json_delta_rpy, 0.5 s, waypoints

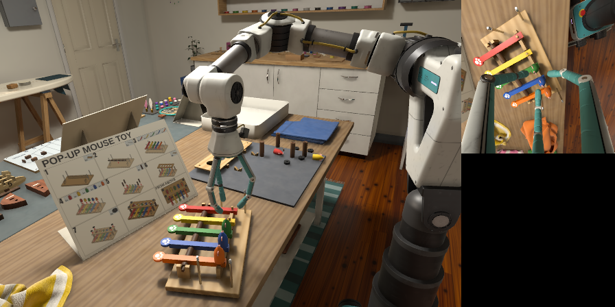R 488 71 157, 0 5 -100, -60 80 4, 48, tips 0 -30 200, 26 15 200, -26 15 200. Base. Camera 313 690 612, 23 -87 -44, -97 -23 -4

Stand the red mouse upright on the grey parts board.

{"arm": {"position": {"x": -21.1, "y": -153.4, "z": -14.7}, "rotation": {"roll": -3.9, "pitch": -1.7, "yaw": 45.4}, "thumb": {"thumb_x": 0.0, "thumb_y": -0.2, "thumb_z": 0.0}, "index": {"index_x": 0.4, "index_y": 0.1, "index_z": -0.1}, "middle": {"middle_x": -0.3, "middle_y": 0.3, "middle_z": -0.1}}, "base": {"forward": 0.0, "left": 0.1, "turn_left": 0.0}}
